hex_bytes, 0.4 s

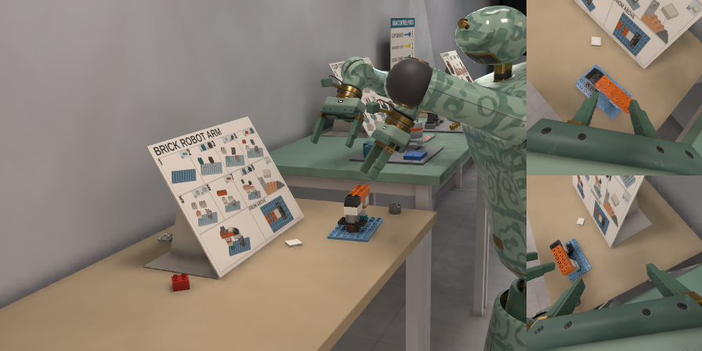R 170 287 1580, -41 82 -41, -70 0 71, 109. L 238 332 1392, -54 84 -5, -12 -1 99, 54. Base. Camera 1230, -1 23 97, 100 5 0

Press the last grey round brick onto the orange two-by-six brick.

8008008008008008000196E691078A52283EC47819800800800
